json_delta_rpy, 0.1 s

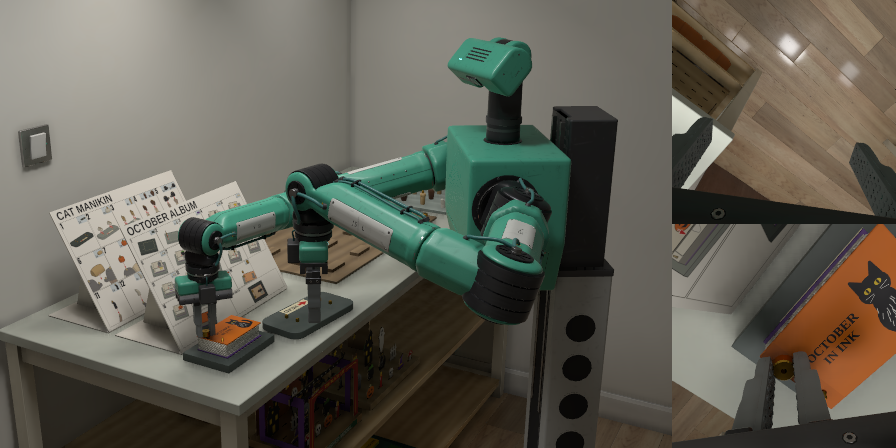R 688 131 69, 0 0 -100, -94 -33 0, 16. L 457 407 251, 0 0 -100, 0 100 0, 110. Base. Camera 453 1839 876, -2 -95 -32, -100 2 0

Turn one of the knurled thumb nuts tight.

{"right": {"rotation": {"roll": 0.0, "pitch": 0.2, "yaw": -12.2}, "grip": 0.10}}
